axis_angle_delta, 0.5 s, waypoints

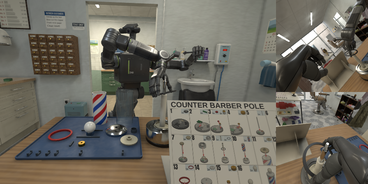R 586 -88 254, 41 13 -90, 35 -94 2, 96, tips 15 -14 122, 21 109 122, 4 109 124, -13 106 122, -27 101 104. L 443 268 426, 48 -51 -71, -39 60 -69, 16, tips 15 -31 124, 21 -62 125, 4 -62 126, -12 -62 122, -28 -65 109. Base. Camera 1103 -502 397, -87 45 -22, 45 89 2

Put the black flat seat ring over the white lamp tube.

right position: 0.0 0.0 -10.6; rotation: 0.65 -0.66 -0.37 0.2; gripper: 9.4; thumb: -0.1 0.2 0.0; index: -0.1 -0.4 0.1; middle: 0.0 -0.3 0.0; ring: 0.0 0.0 0.0; little: 0.0 0.1 -0.1
left position: 0.0 0.0 0.0; index: 0.0 -0.1 0.0; middle: 0.0 0.0 0.0; ring: 0.0 0.0 0.0; little: 0.0 0.0 0.0
base: 0.0 0.0 0.0
